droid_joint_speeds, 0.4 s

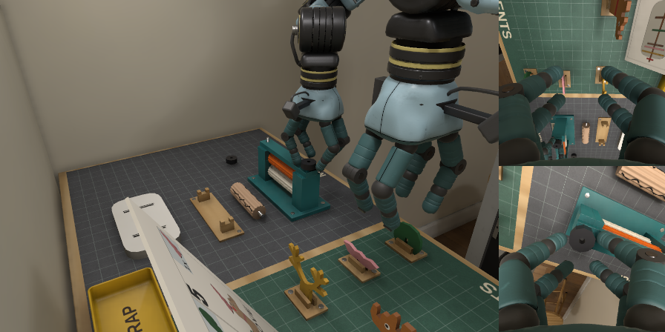R joints 42 34 -75 115 49 -94 123, 341 -76 109, 0 0 -100, 67 -74 0, 31, tips 18 -23 131, 19 24 131, -19 17 129, -19 -18 130. L joints 45 62 -63 133 -114 93 85, 337 201 191, 0 0 -100, 94 33 0, 39, tips 18 28 131, 19 -27 131, -19 -28 131, -19 28 131. Torso joints 815. Base. Camera 534 510 411, -11 -88 -46, -99 14 -3

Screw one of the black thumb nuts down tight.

[0.38, 0.02, -0.33, -0.12, 0.23, 0.23, -2.14, 0.72, 0.002, 0.000, 0.000, 0.000, 0.000, 0.000, 0.000, 0.006, 0.003, 0.000, -0.005, 0.002, 0.00, 0.00, 0.00, 0.00, 0.00, 0.00, 0.00, 0.65, 0.000, 0.000, 0.000, 0.000, 0.000, 0.000, 0.000, 0.000, 0.000, 0.000, 0.000, 0.000, -0.001, 0.000, 0.000, 0.000]
